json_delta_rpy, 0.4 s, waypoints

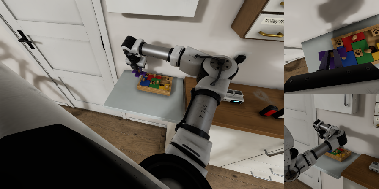R 728 375 106, 46 9 -88, 20 -98 0, 14. Camera 236 42 522, 56 36 -75, 53 -85 0

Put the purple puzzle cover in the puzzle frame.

{"arm": {"position": {"x": 18.4, "y": -56.2, "z": 6.9}, "rotation": {"roll": -0.4, "pitch": -0.2, "yaw": 32.8}, "grip": 0.00}}
